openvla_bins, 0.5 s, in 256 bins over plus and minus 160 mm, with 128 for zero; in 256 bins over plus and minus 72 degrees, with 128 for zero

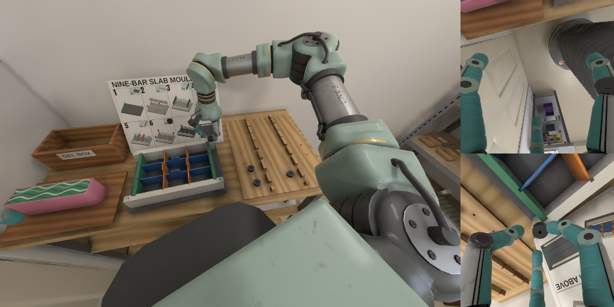R -77 -83 622, 0 64 77, -52 -66 54, 43, tips 0 -30 147, 28 7 146, -26 15 147. L -403 127 207, 0 64 77, 88 -36 30, 142, tips 0 82 147, 71 -41 147, -71 -41 147. Base. Head -28 50. Camera 541, 0 -64 -77

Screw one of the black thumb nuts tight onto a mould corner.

127 128 128 128 128 128 78 128 128 128 126 133 129 128 128 128 128 127 129 128 128 128 255 128 128 128 128 128 128 128 128 128 128 128 128 128 128
